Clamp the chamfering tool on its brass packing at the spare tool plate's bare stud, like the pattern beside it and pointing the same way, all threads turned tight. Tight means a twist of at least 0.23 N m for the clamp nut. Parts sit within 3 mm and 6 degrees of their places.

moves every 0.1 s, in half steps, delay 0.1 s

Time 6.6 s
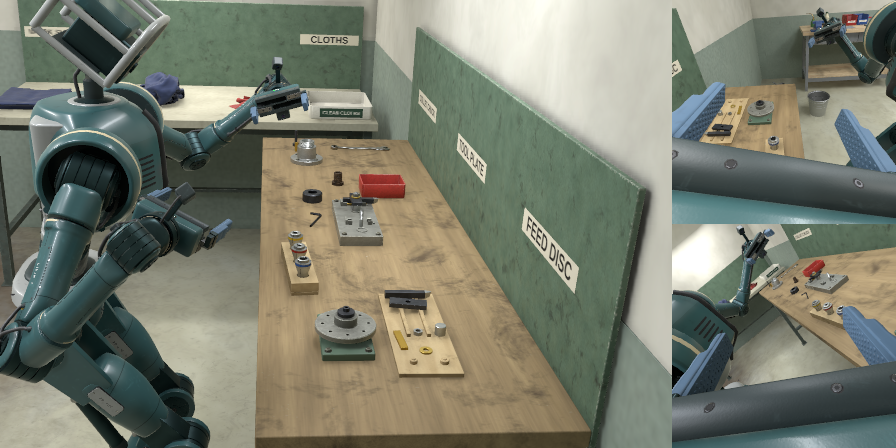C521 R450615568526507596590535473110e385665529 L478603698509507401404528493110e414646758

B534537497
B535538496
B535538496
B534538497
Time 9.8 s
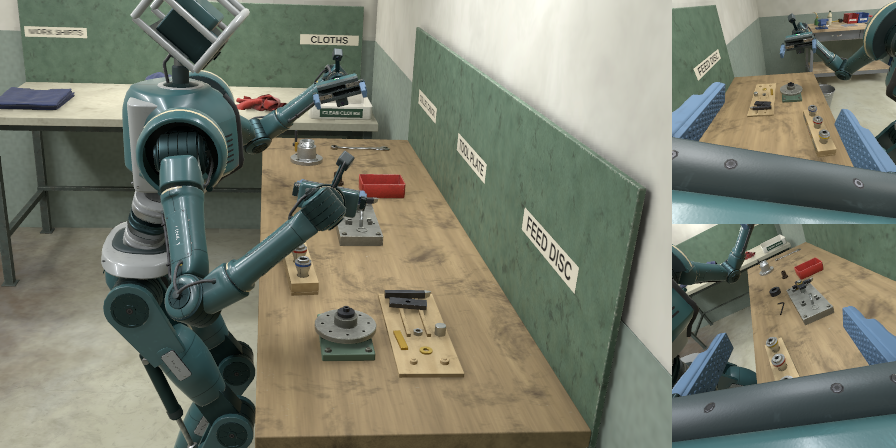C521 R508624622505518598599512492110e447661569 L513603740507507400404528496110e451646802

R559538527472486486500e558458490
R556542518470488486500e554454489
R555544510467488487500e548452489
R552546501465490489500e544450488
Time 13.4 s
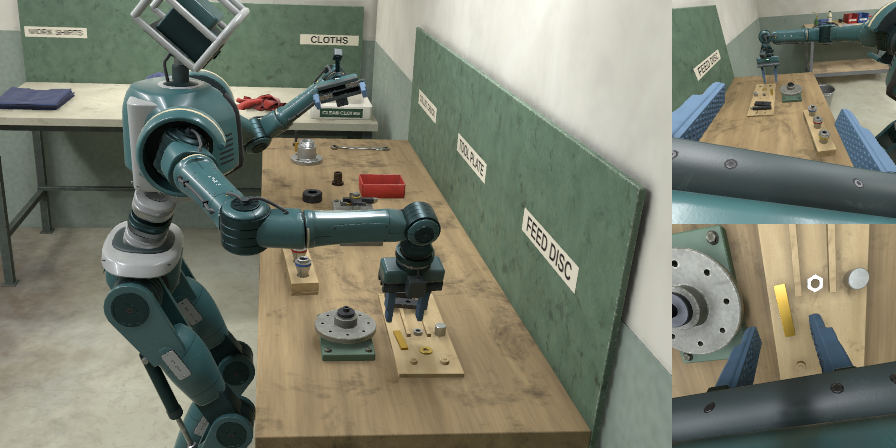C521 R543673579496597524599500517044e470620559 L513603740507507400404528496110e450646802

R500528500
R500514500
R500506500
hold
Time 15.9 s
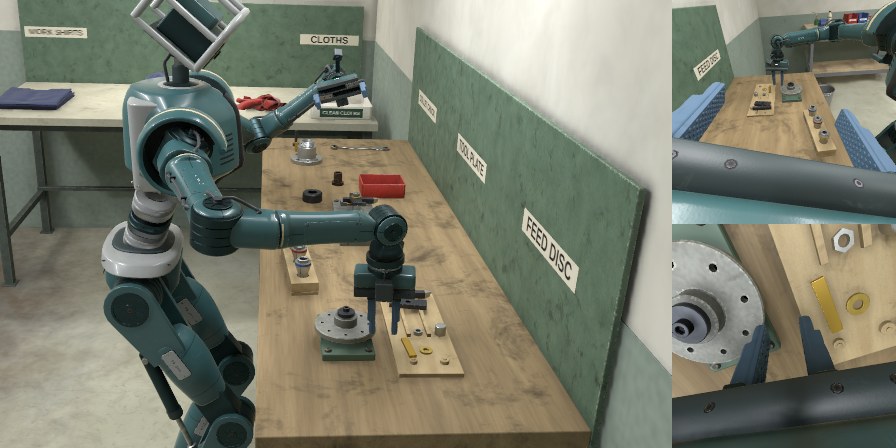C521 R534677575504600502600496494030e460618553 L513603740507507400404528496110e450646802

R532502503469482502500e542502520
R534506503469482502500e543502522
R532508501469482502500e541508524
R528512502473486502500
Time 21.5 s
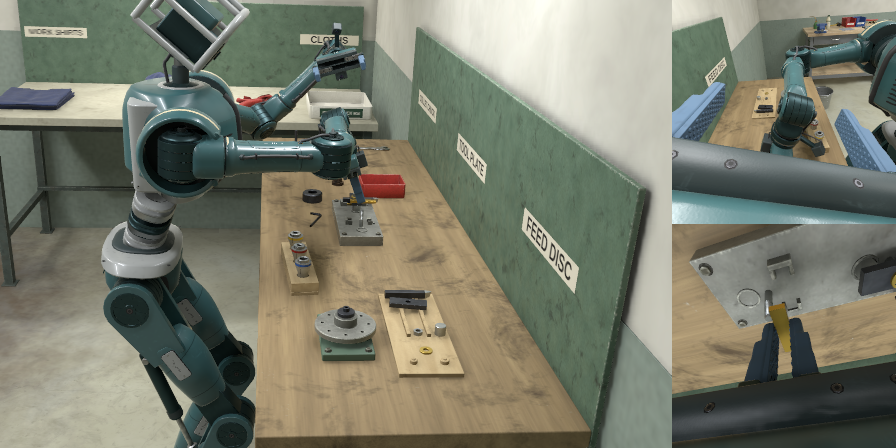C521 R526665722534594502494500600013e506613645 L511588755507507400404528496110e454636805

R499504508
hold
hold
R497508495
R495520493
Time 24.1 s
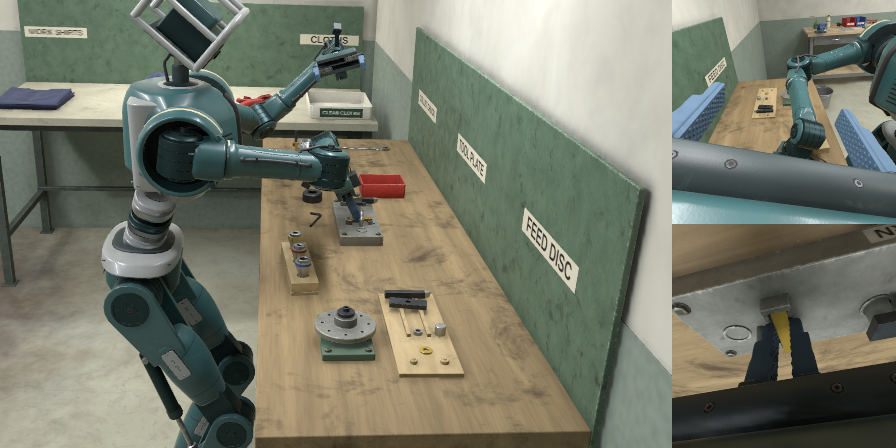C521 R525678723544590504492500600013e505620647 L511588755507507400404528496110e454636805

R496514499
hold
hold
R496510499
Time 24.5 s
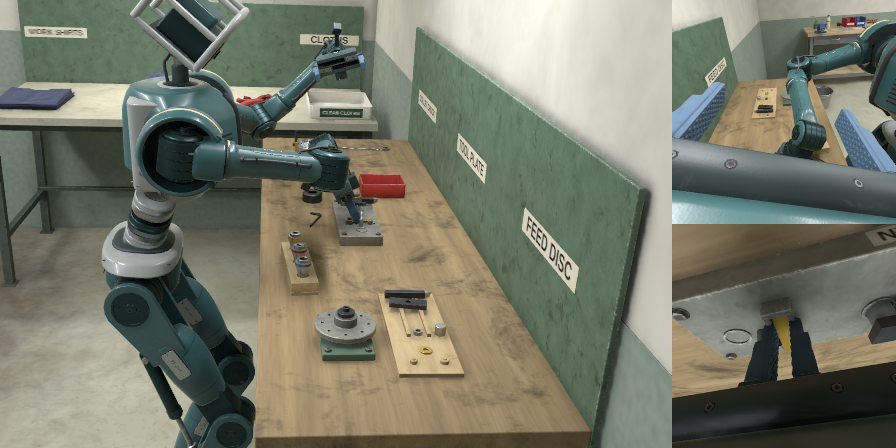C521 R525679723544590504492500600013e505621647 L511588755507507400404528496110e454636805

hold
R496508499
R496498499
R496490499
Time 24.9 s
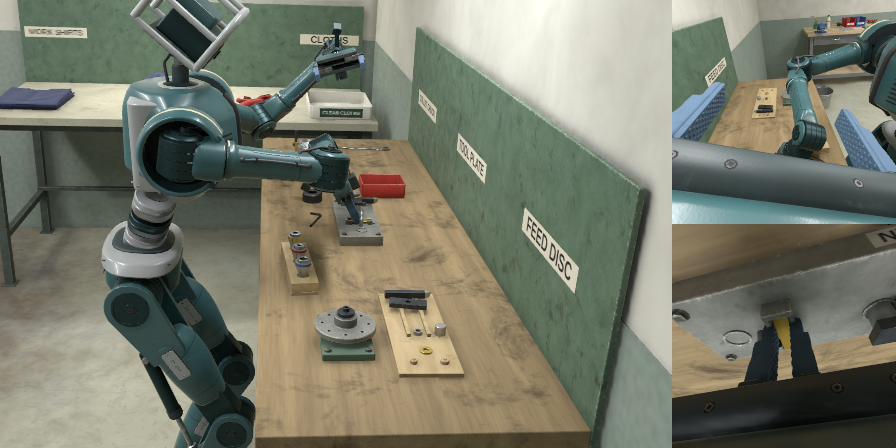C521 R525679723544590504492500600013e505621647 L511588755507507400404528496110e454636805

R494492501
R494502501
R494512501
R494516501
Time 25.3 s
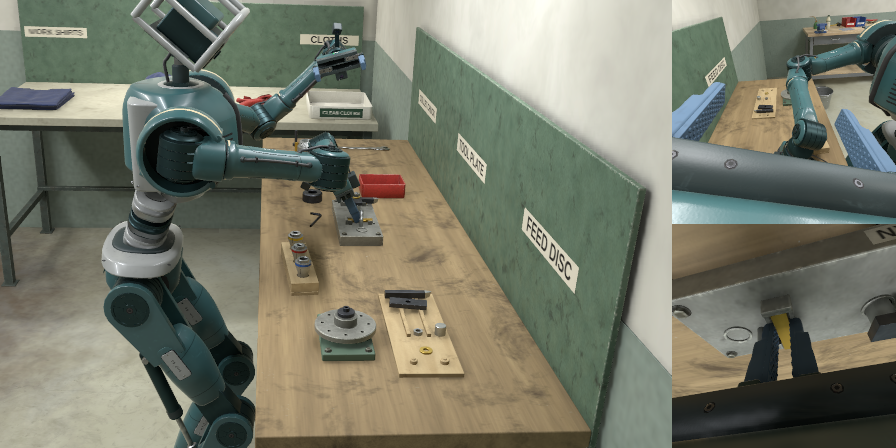C521 R525679723544589504492500600013e505620647 L511588755507507400404528496110e454636805

hold
hold
hold
R494498501
R494488501
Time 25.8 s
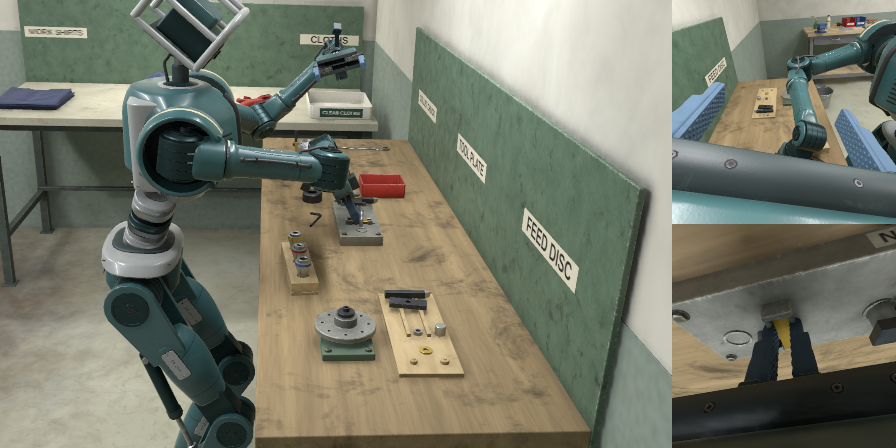C521 R525680723545589504492500600013e505621647 L511588755507507400404528496110e454636805

R492492501
R490502501
R490512501
R490516501
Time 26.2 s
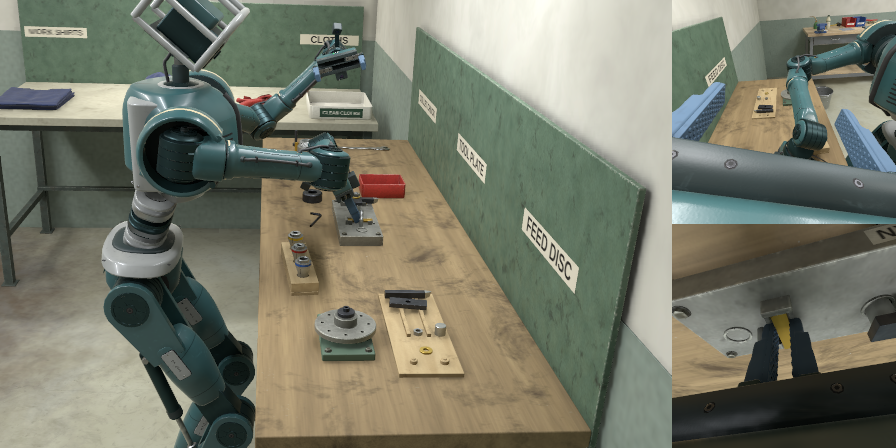C521 R525679723545589504492500600013e505620647 L511588755507507400404528496110e454636805

R490512501
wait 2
R496506499500500502500
R500502500500500500510
R500502500500500500504
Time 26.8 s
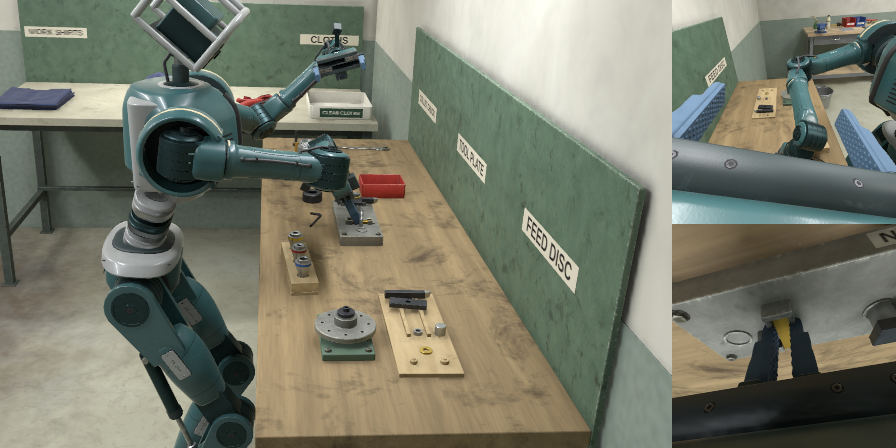C521 R525680723545589504492500600013e505621647 L511588755507507400404528496110e454636805

R502498498
R503478494
R502452498
R501424496500504500500
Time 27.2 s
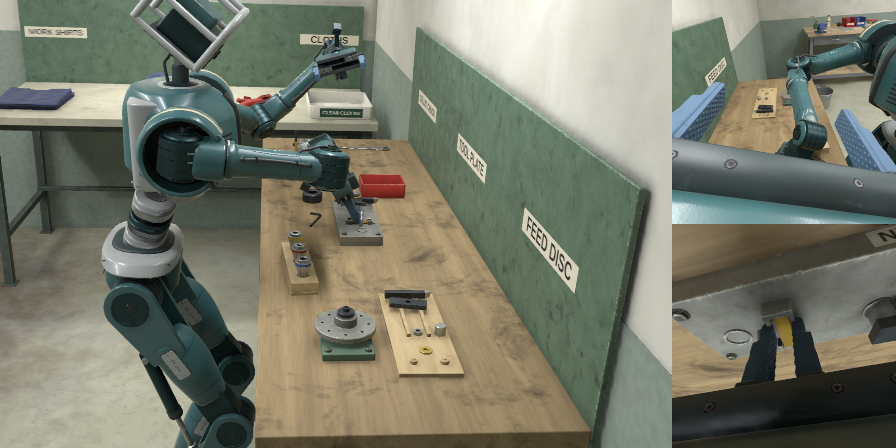C521 R525678723545589504492499600017e505620646 L511588755507507400404528496110e454636805

R501414490504510501508e506466489
R506426475508520501500
R509454463512528504500
R512480459514534504500
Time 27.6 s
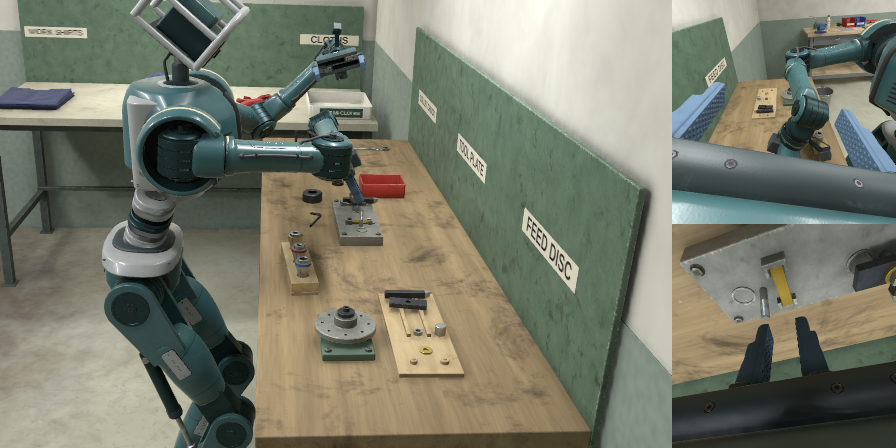C521 R526662721545589504499496600025e506613644 L511587755507507400404529496110e453635805

R512492459516536504500
R510500457516536502500
R512502457516536502500
R512502457516536502500
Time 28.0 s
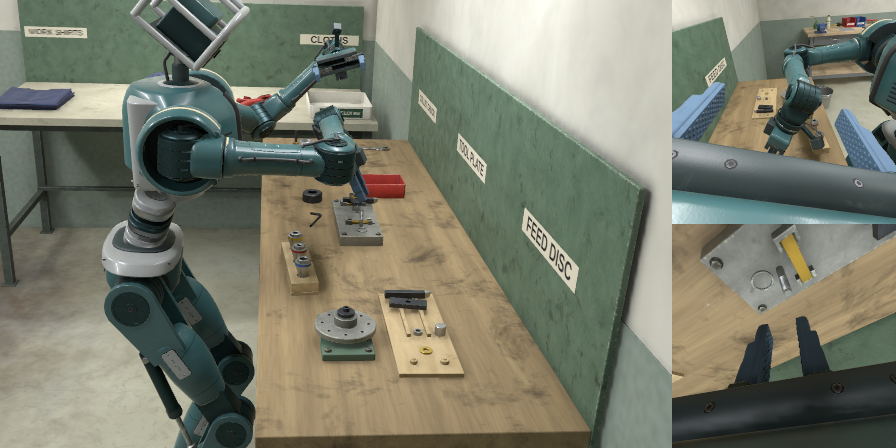C521 R528660712543590502523486596025e508614636 L511588755507507400404528495110e453636805

R512502457516536504500
R510502457514536504500
R510502457514536504500
R510502457514534502500
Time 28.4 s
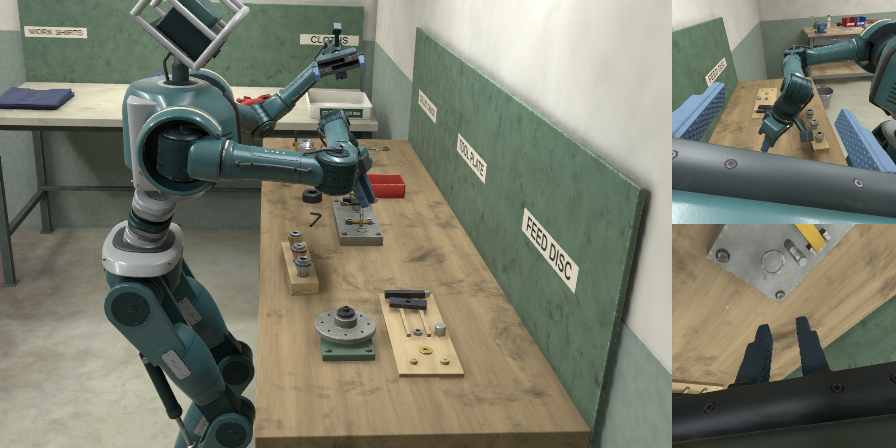C521 R531660703542591501548477585025e508616628 L511588755507507400404528495110e453636805

R512502457516534502500
R512502457516536502500
R512502457514536504500
R510502457514536504500
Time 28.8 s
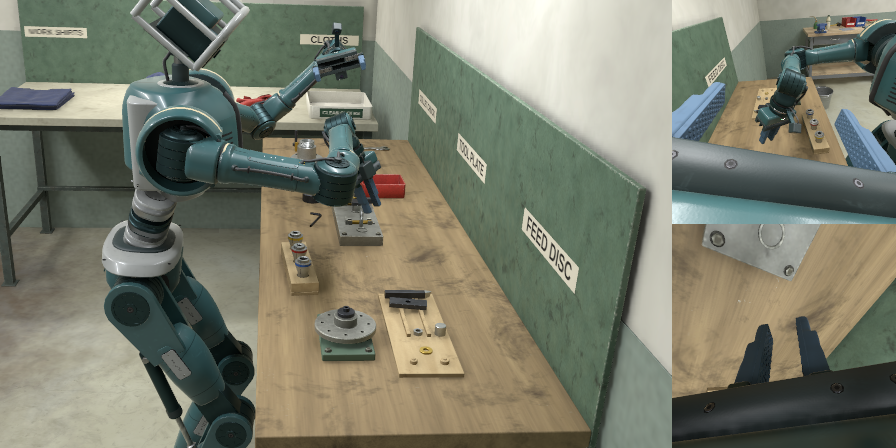C521 R533660695540592501568470567025e508619620 L511588755507507400404528495110e453636805

R510502457514536502500
R512502459514536502500
R512502459514536502500
R510504457514534502500
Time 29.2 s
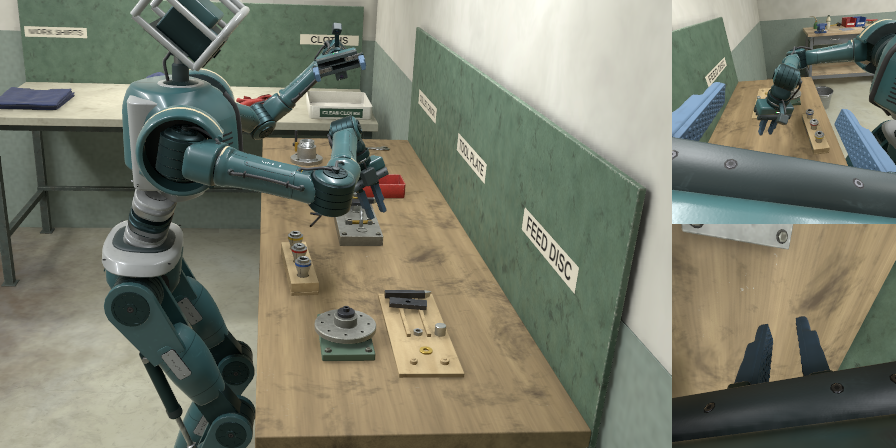C521 R535661686538592500583466544025e507622612 L511588755507507400404528495110e453636805

R510504455514536502500
R512504457514536502500
R512504459514536504500
R512504459514534502500
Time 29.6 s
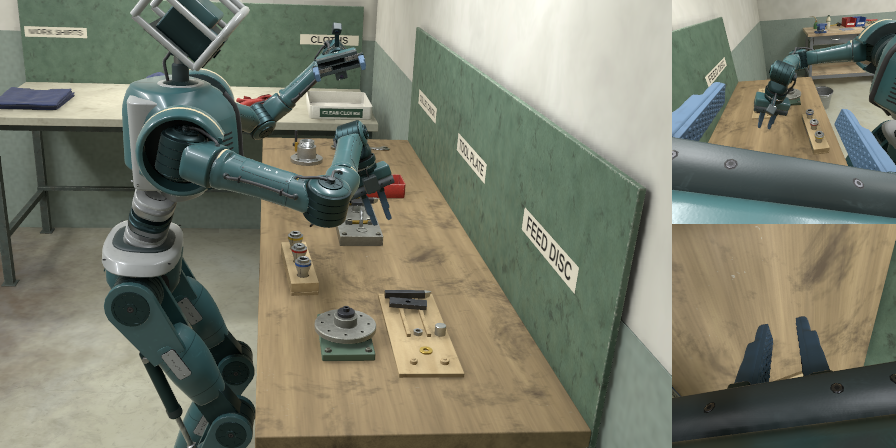C521 R538661677536593500592464517025e504624604 L511588755507507400404528496110e453636805

R510504457514536502500e486520468
R510506457514536502500
R512506457514536504500
R512504457512536502500
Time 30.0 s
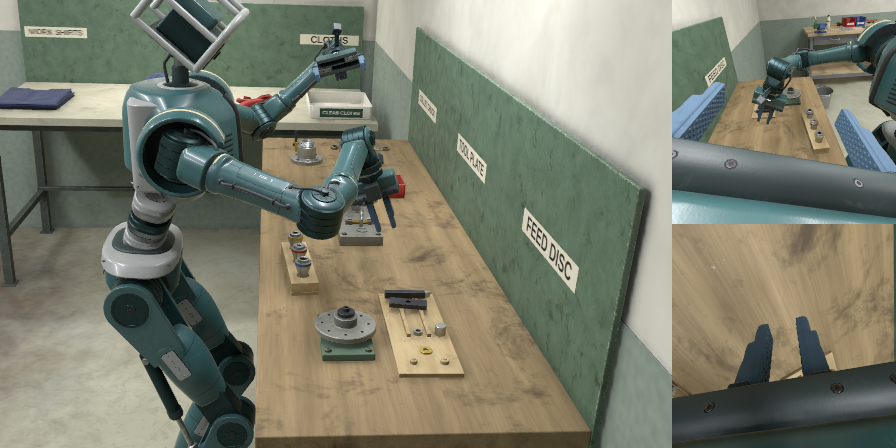C521 R540662668534594500593466490025e501628598 L511588755507507400404528496110e454636805

R510506457512536502500
R510506457512536502500
R512508459512536504500
R512508457512538504500
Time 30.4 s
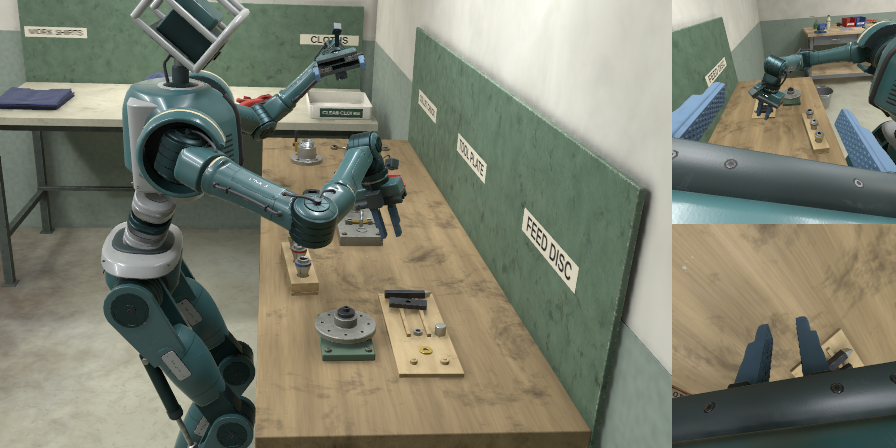C521 R542663660533595500588470463025e498630591 L511588755507507400404528496110e454636805

R510508457512538502500
R510508457512536502500
R510508459512536502500
R510510459512536504500
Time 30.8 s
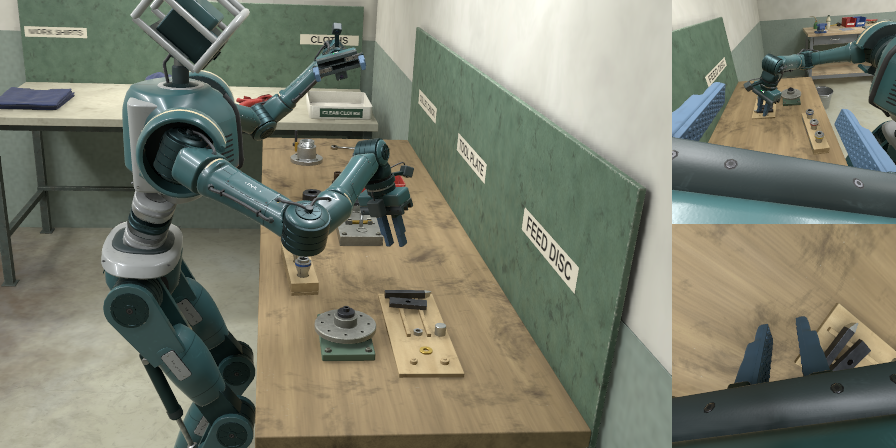C521 R545665651531595500575476439025e495631586 L511588755507507400404528496110e454636805

R512508459512536504500
R512508459512536502500
R512508457510536501500
R510508457510536503500
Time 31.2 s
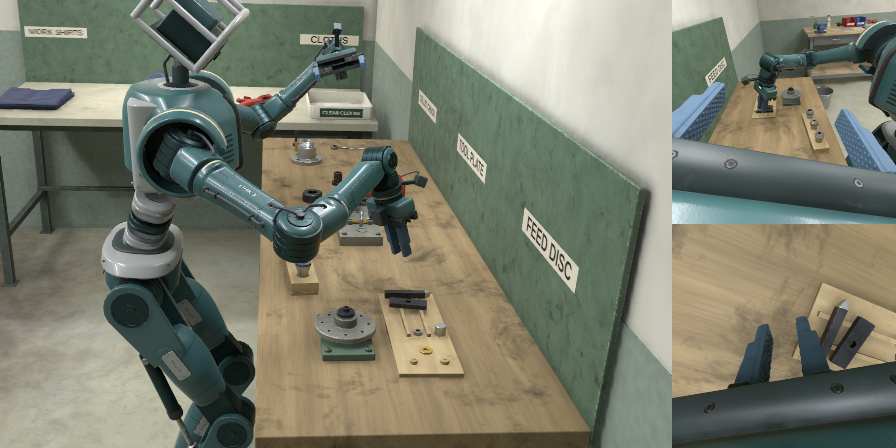C521 R547667642528596500557483419025e491633581 L511588755507507400404528495110e454636805

R510510457512538504500
R510510457512536502500
R510510459510536501500
R510516459510536503500
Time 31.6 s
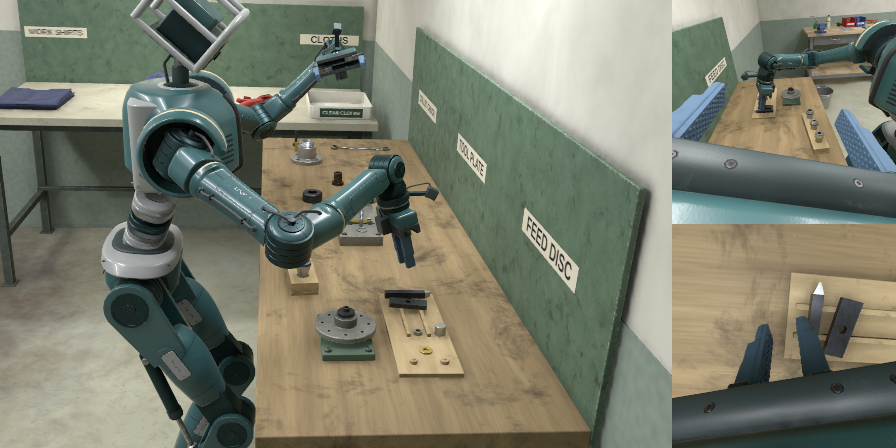C521 R549669633526596501534491406025e488634577 L511588755507507400404528495110e454636805

R512524459510536503500
R509534467508528501500
R505536480506518501500
R501526490
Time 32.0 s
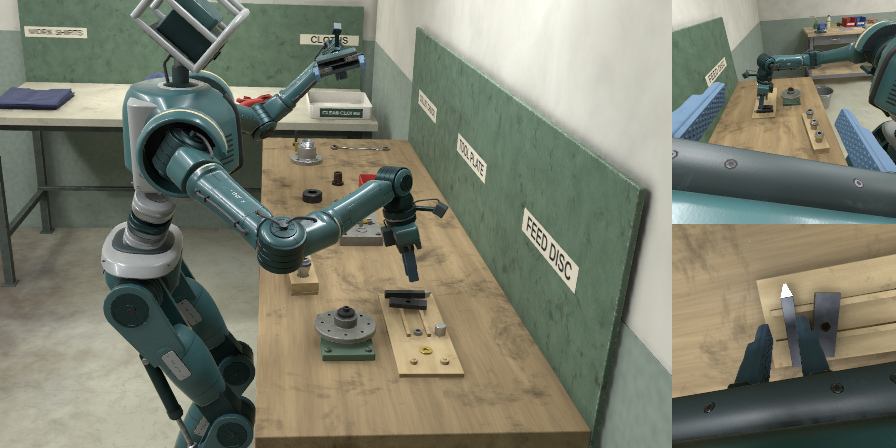C521 R551673625525597501510498401025e484635575 L511588755507507400404528495110e454636805

hold
hold
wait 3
R502498502
hold
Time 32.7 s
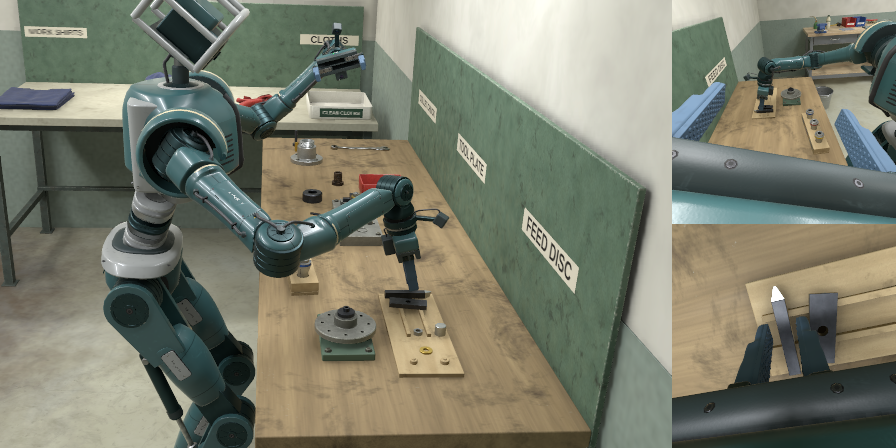C521 R552677624524597501507500400025e483636574 L511588755507507400404528496110e454636805

hold
hold
R498514500
R498526500
R498528500
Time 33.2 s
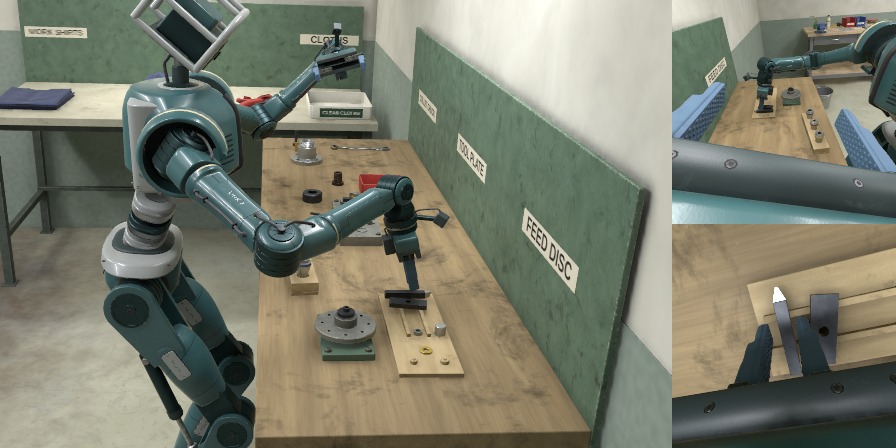C521 R552677625524597501507500400025e483636574 L511588755507507400404528496110e454636805

R500518500
R500510500
hold
hold
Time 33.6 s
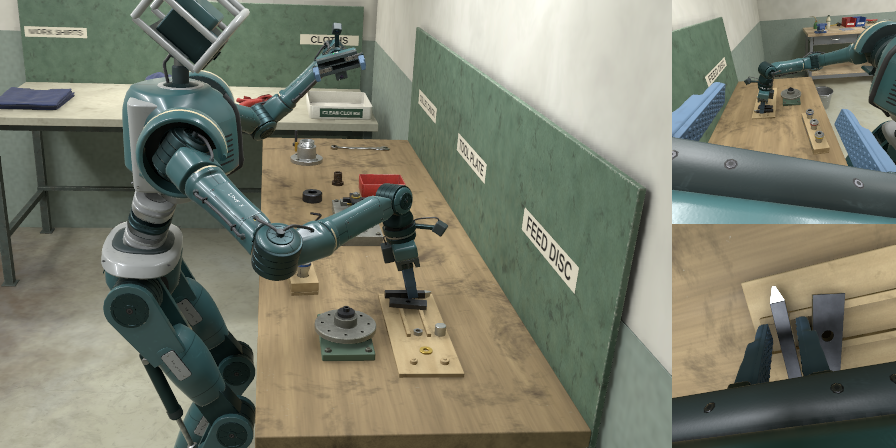C521 R552681624524597501507500400025e483638574 L511588755507507400404528496110e454636805

R500498500500502500483
hold
R500500500
hold
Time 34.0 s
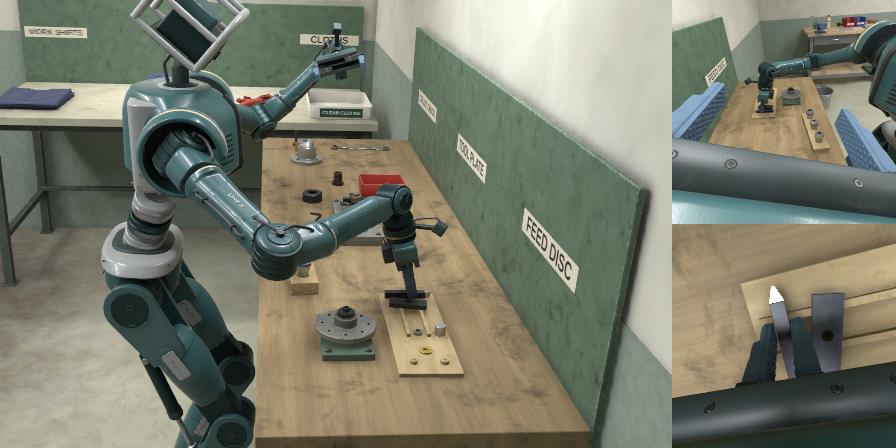C521 R552681624524597501506500400014e483638574 L511588755507507400404528496110e454636805

hold
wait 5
R498478500
R497454504
R497430524
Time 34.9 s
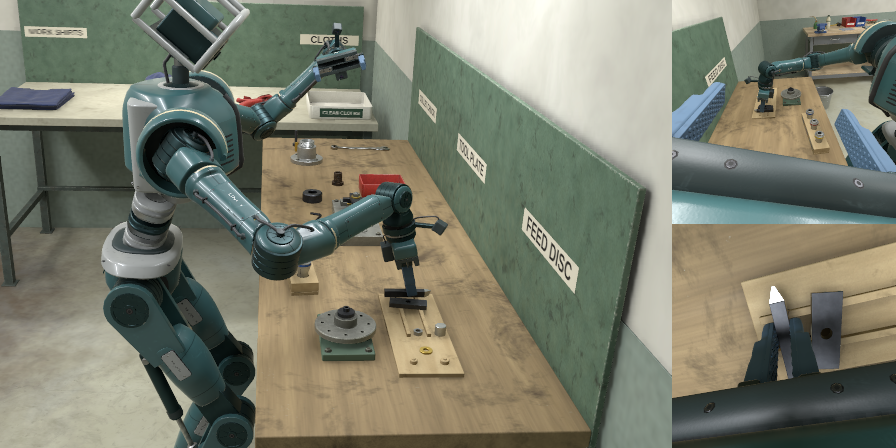C521 R551679624524597501506500400013e483638574 L511588755507507400404528496110e454636805

R493426551
R487440581
R482464598500498500500
R481480608
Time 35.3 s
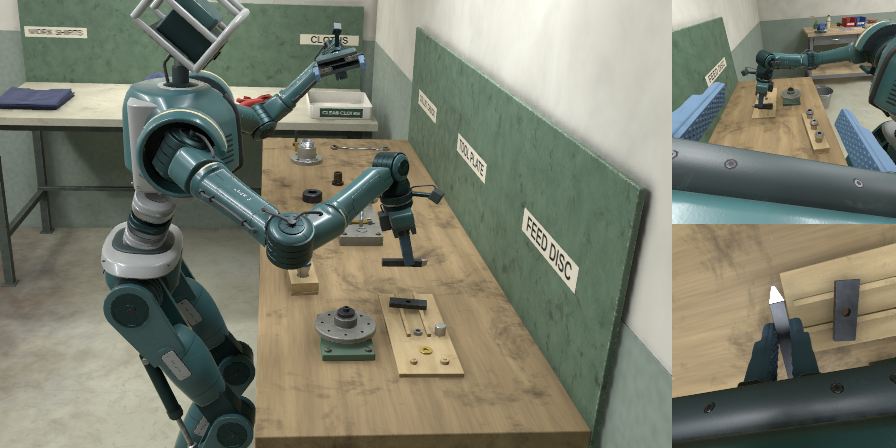C521 R549666636524597501506500400013e488634579 L511588755507507400404528496110e454636805

R481484608
R481486608e543482567
R480488610e541476568
R480488610e539468570
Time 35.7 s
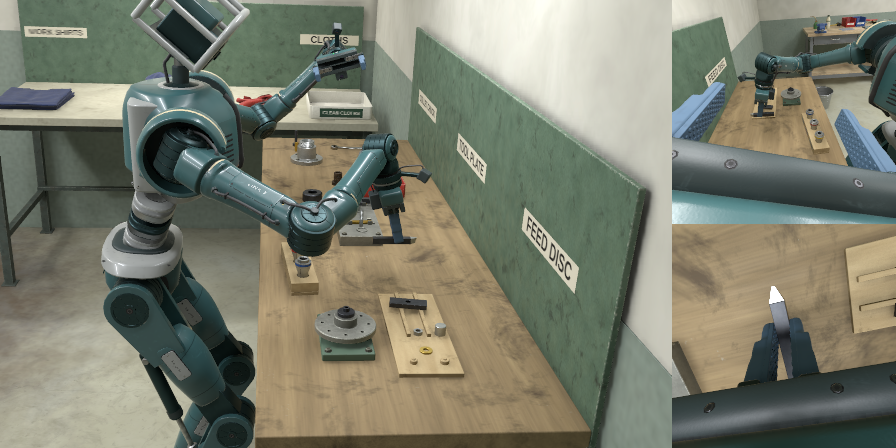C521 R545663659524597501507499400013e497634593 L511588755507507400404528496110e454636805

R479490608e533476577
R481492608
R481498608
R480500610 L500500500
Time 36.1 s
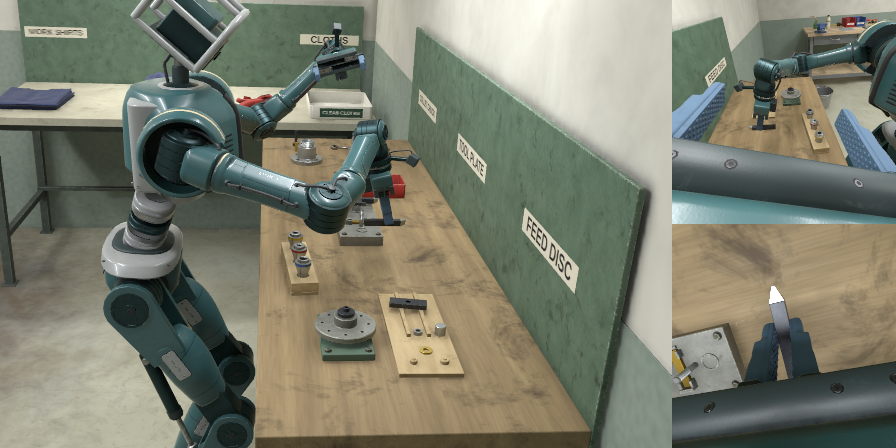C521 R541661681524597501507499400013e505629609 L511588755507507400404528496110e454636805

R479504608502498498500
R479506608
R479510608
R481512608
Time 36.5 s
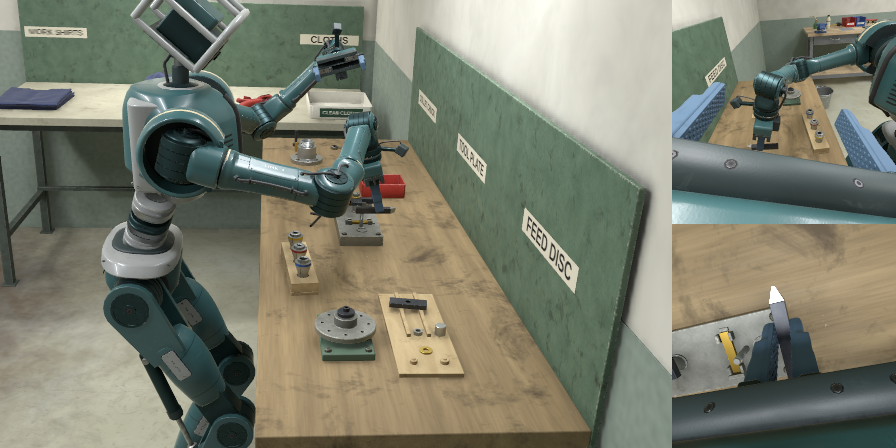C521 R536663704524597502508500400013e507628629 L511588755507507400404528496110e454636805

R482512600
R485514577
R491514549
R497510522
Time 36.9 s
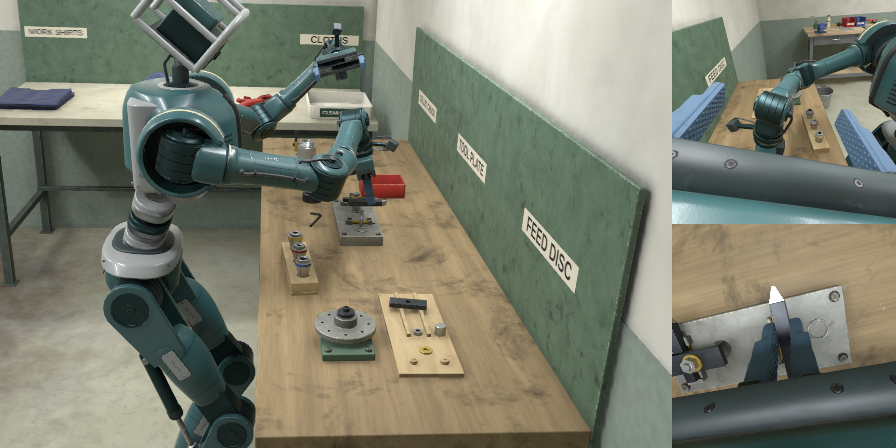C521 R533666722524597502507500400013e504626648 L511588755507507400404528496110e454636805

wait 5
R500498500
hold
hold
R504516501498498500500
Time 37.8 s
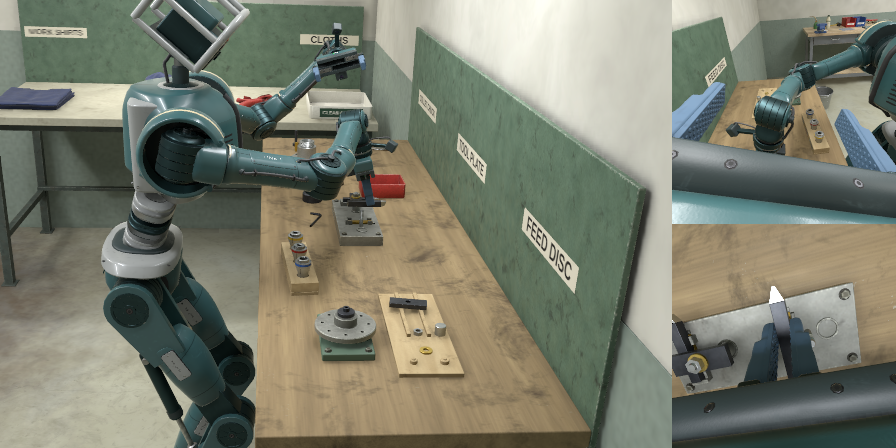C521 R533666724524597502508500400013e503626651 L511588755507507400404528496110e454636805

R506534501
R504542501
R502538500
R500526500
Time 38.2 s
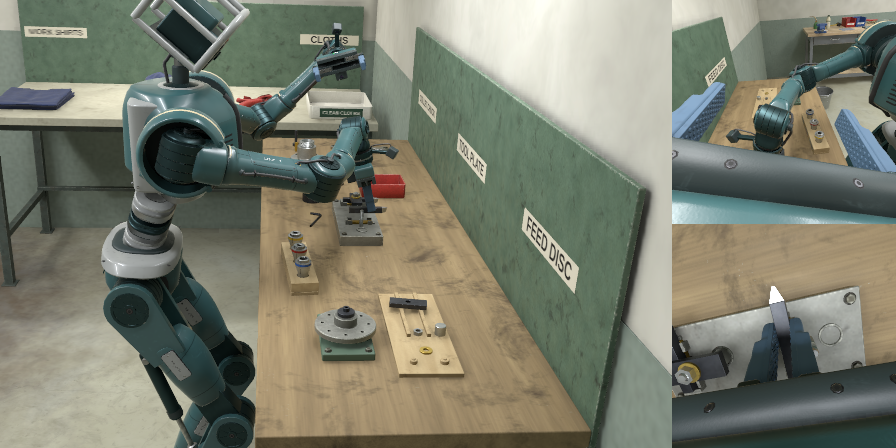C521 R533672724524597502508499400013e502628651 L511588755507507400404528495110e454636805

R500516500
R498510500
R498508500
R498504500
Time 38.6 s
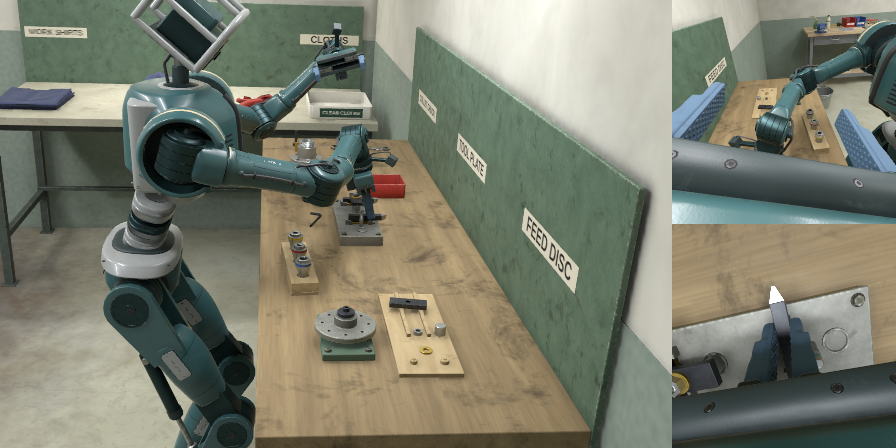C521 R533676724524597502508500400013e501630651 L511588755507507400404528495110e454636805

hold
hold
R500500500500500500510
R500500500500500500509
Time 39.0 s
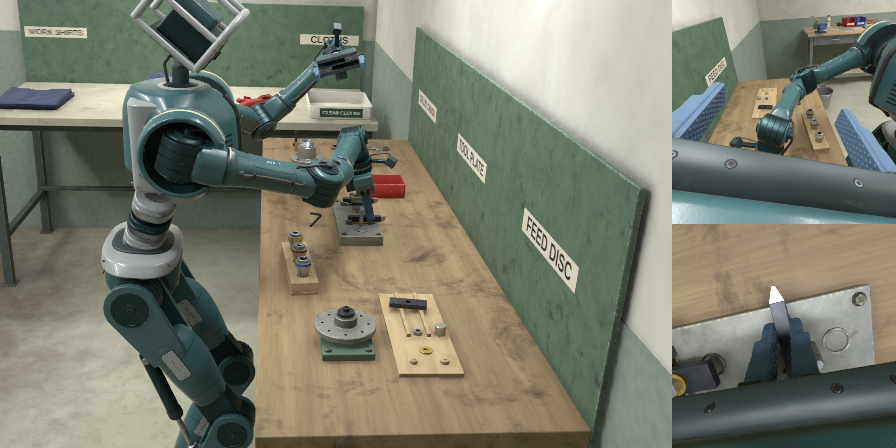C521 R533677724524597502508500400013e501630651 L511588755507507400404528496110e454636805

hold
hold
R500488500
R500466500
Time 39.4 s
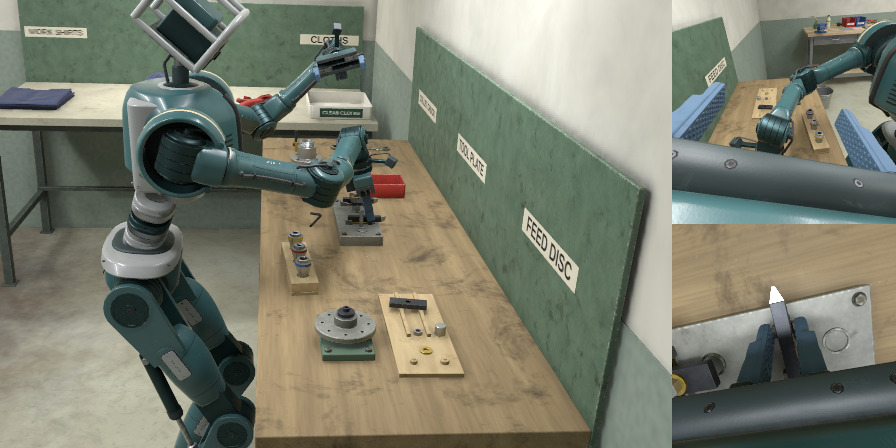C521 R533677724524597502508500400022e501630651 L511588755507507400404528496110e454636805

R501440494500500500516
R503424482500502500500
R510430455500504500500
R517456424500506500500e519494434
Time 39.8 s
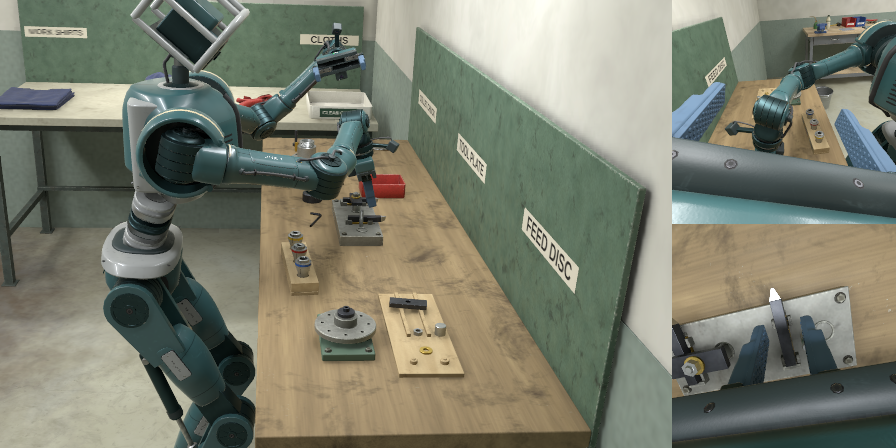C521 R534664722525597501508500400037e503625650 L511588755507507400404528495110e454636805

R522482402500508500500e516512413
R523494392500508498500e514506399
R523500392498508498500e511492396
R523502394498508498500e504494404
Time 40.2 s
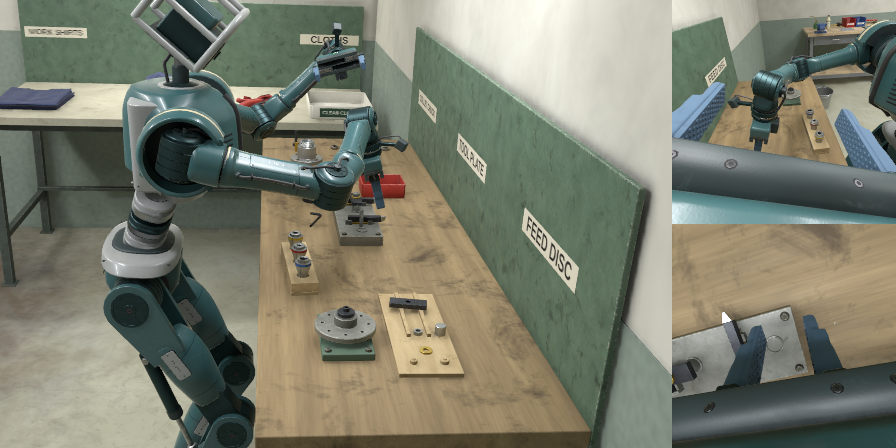C521 R538660702526597501503500400038e507625633 L511588755507507400404528495110e454636805

R523502394498508498500e495502406
R523502394500508500500e489506410
R523504392500510500500e484502411
R523506392498510498500
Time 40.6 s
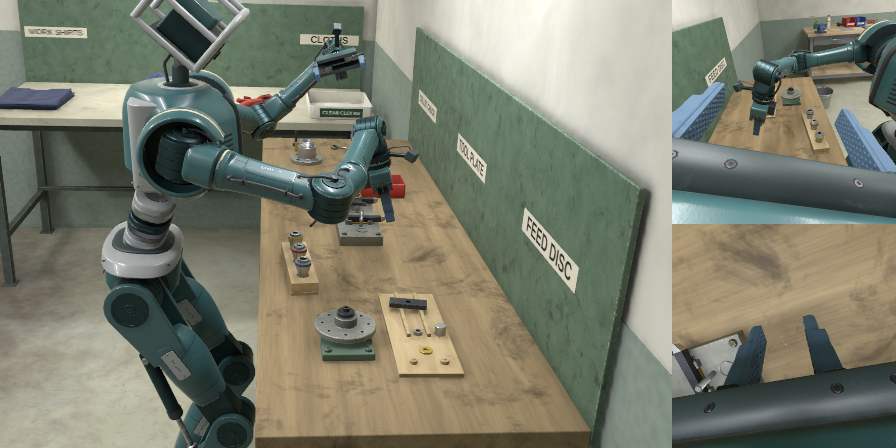C521 R543661680527596499497500400038e506625613 L511588755507507400404528495110e454636805

R523504394498508498500
R523504394498508498500
R521508394498508498500
R521510394498508498500
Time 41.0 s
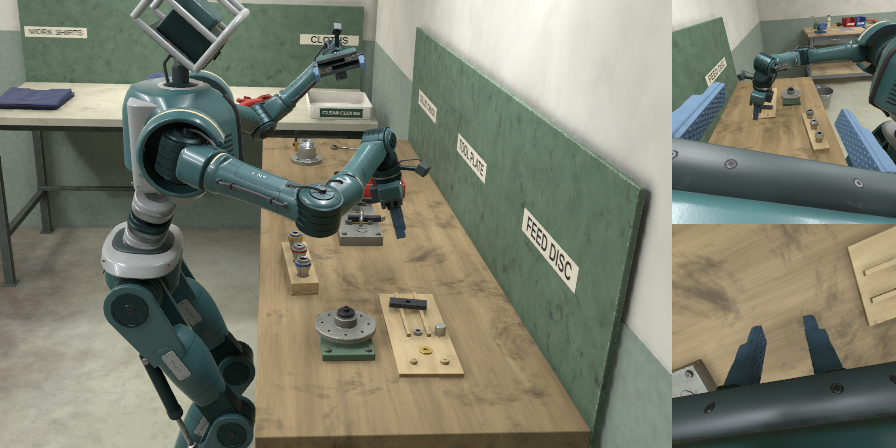C521 R548662658529596496490499400038e501625595 L511588755507507400404528495110e454636805

R523510392500508498500
R523510394500508498500
R521514394500508498500
R521516396498508498500
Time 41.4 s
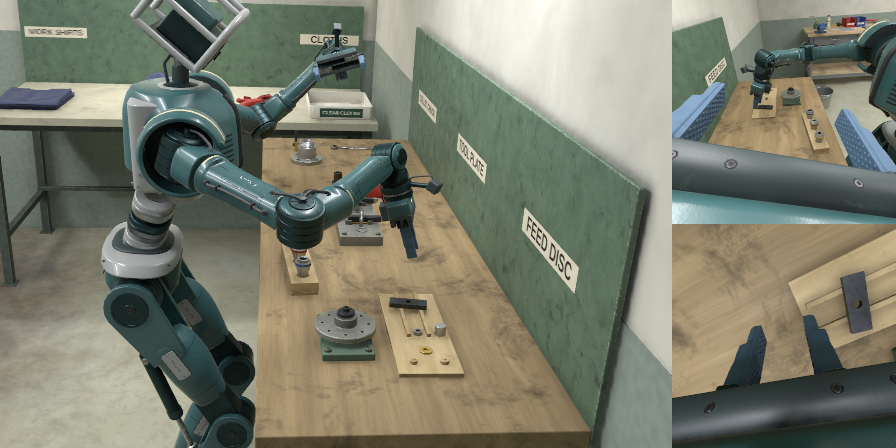C521 R553664635530595495485499401038e493625581 L511588755507507400404528495110e454636805

R523516396498508498500
R523516396498508498500
R521518394501508496500
R521518392501508496500
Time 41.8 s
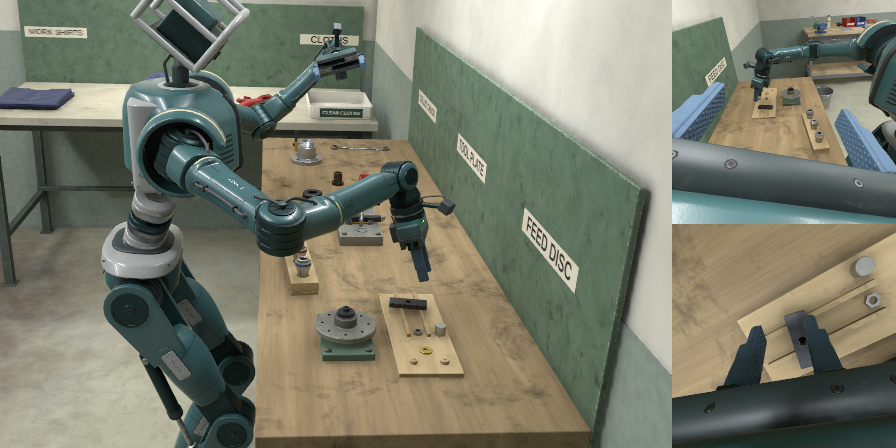C521 R557667614531595492479499402038e484625571 L511588755507507400404528495110e454636805

R521522398500508498500
R520528404498508498500
R515536421498506498500
R511538453498504498500
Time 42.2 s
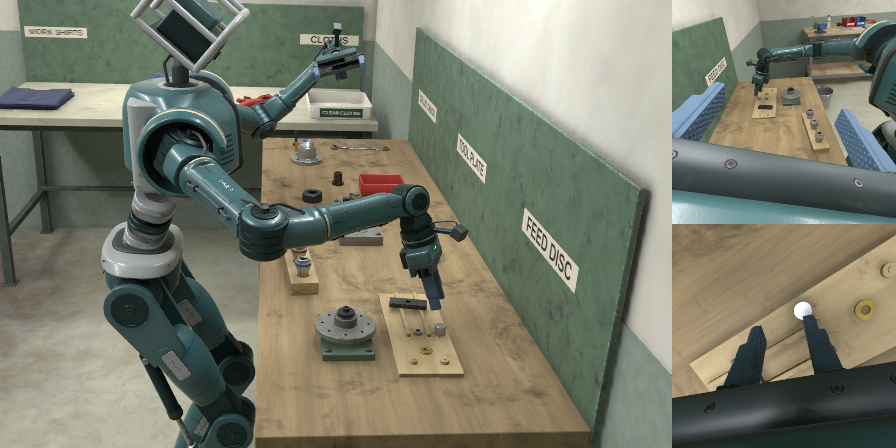C521 R562673593532594491473500404038e477625565 L511588755507507400404528495110e454636805

R505532480
hold
hold
hold
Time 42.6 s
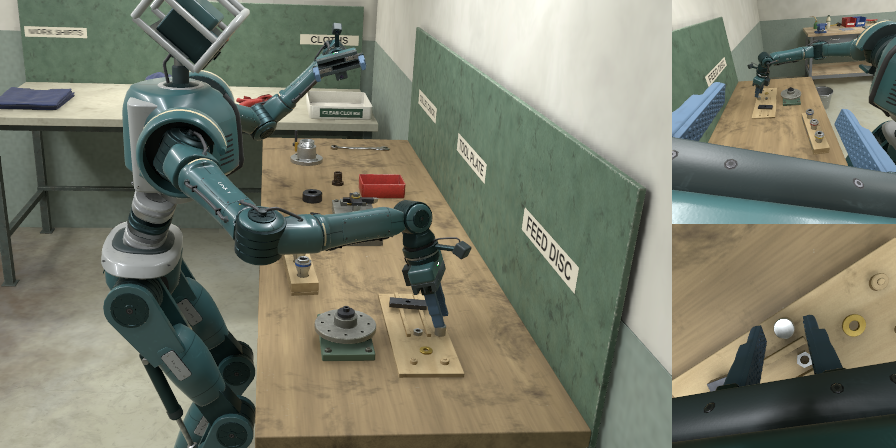C521 R563678589533594490472499404038e476626564 L511588755507507400404528495110e454636805

R500500500
R500504500
R500518500
R500532502502500500500
R502530502
R500520500
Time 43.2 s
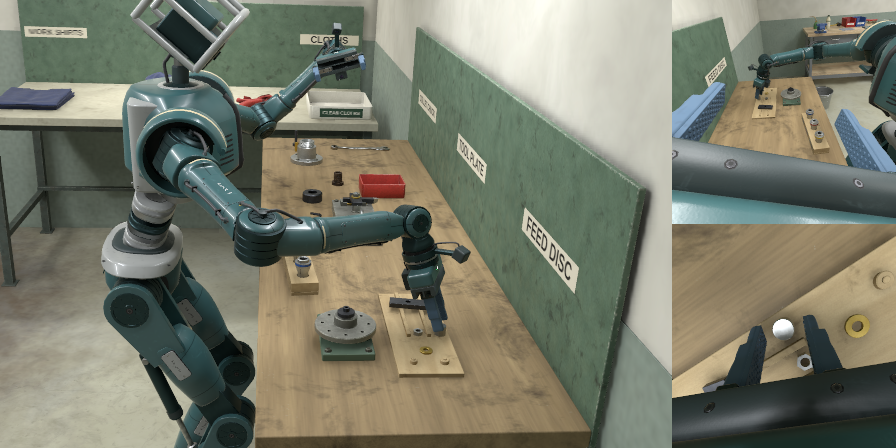C521 R563681589533594490472500404038e476627564 L511588755507507400404528496110e454636805

R500510500
hold
hold
R500498500500500500476
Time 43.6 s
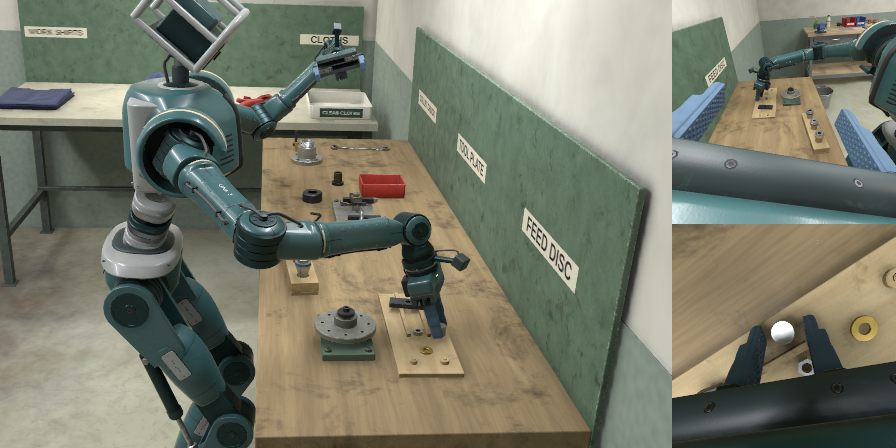C521 R563684589533594491472500404038e476628564 L511588755507507400404528496110e454636805

hold
hold
R500500500
hold
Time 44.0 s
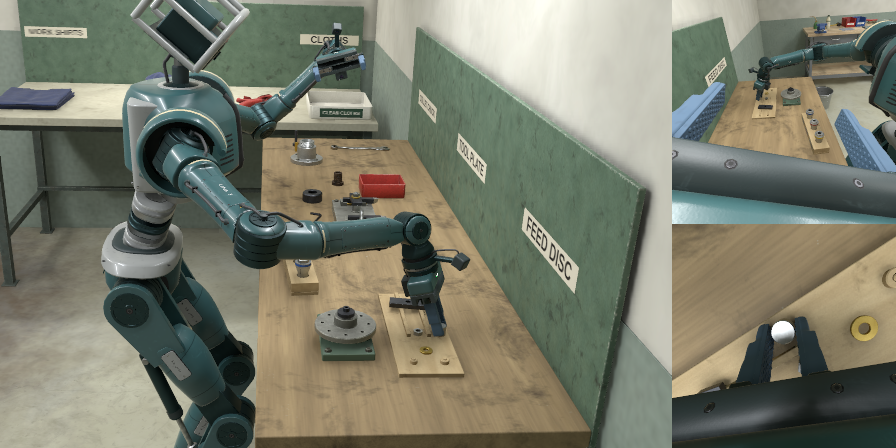C521 R563684589533594491472500404021e476628564 L511588755507507400404528496110e454636805

hold
hold
R500500500500500500490
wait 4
R500476500
R499452506
R494430525500494500500
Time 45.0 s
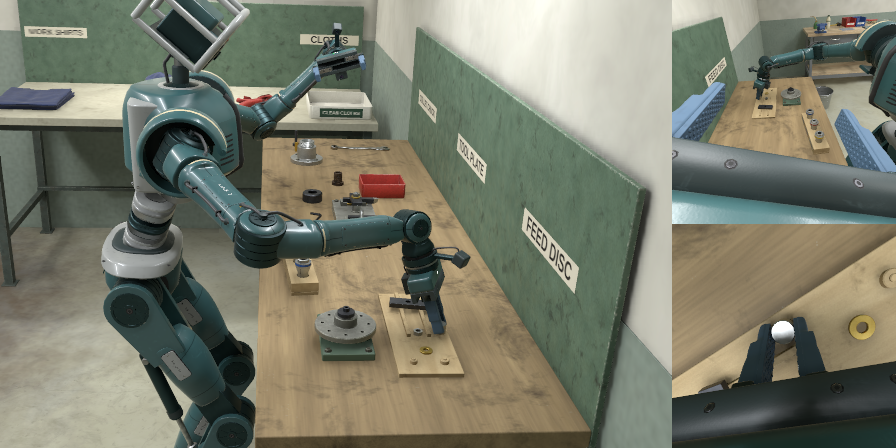C521 R563681589533594491472500404021e476628564 L511588755507507400404528496110e454636805

R487428551500488502500
R479442578500480502500
R474464597500476502500
R470480609500474502500
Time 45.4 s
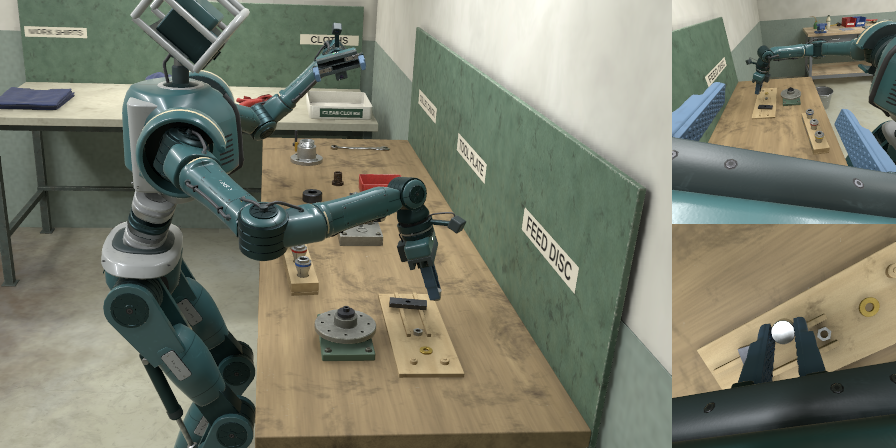C521 R559668601533594494483500402021e477624564 L511588755507507400404528496110e454636805

R471482607502474502500
R470484611502472502500
R470484611500472502500
R470486609500474502500
